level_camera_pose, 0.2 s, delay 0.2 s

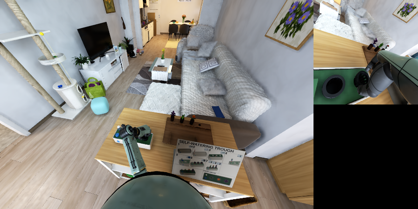R -100 804 445, 3 100 3, 76 -4 65, 37, tips 19 18 149, 19 93 150, 8 54 76, -14 52 68. Base. Camera 930, 0 70 71, 100 0 0
R475701361503600503576496565037t500500500i500500500m500500500r500500500 B500500500

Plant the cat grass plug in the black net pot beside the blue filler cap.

R475696361503600502576496565048t500492500i501510500m500498513r500498510
